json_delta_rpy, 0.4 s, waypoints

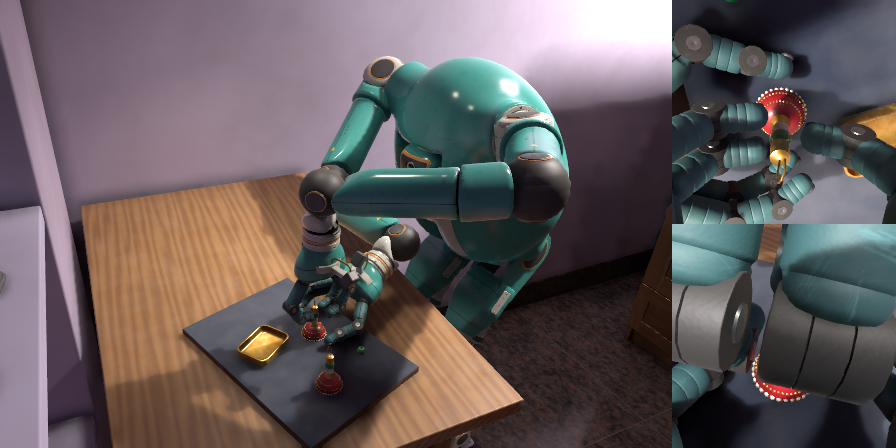R 541 257 35, 91 25 -33, 33 -92 22, 65, tips 0 -38 145, 12 49 147, -12 38 146. L 543 266 59, 1 0 -100, 99 16 1, 18, tips 0 18 129, 12 -17 131, -12 -17 131. Base. Camera 902 924 663, -44 -75 -49, -87 49 4

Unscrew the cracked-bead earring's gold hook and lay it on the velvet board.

{"right": {"position": {"x": 0.0, "y": -3.2, "z": 0.0}, "grip": 0.48, "thumb": {"thumb_x": 0.0, "thumb_y": 0.4, "thumb_z": 0.0}, "index": {"index_x": 0.0, "index_y": -10.7, "index_z": 0.0}, "middle": {"middle_x": 0.0, "middle_y": 0.1, "middle_z": -0.1}}, "left": {"position": {"x": 0.0, "y": -3.2, "z": 0.0}, "rotation": {"roll": 0.0, "pitch": 0.1, "yaw": -0.1}, "thumb": {"thumb_x": 0.0, "thumb_y": -0.7, "thumb_z": -0.1}, "index": {"index_x": 0.0, "index_y": 0.2, "index_z": -0.1}, "middle": {"middle_x": 0.0, "middle_y": 0.2, "middle_z": 0.0}}}
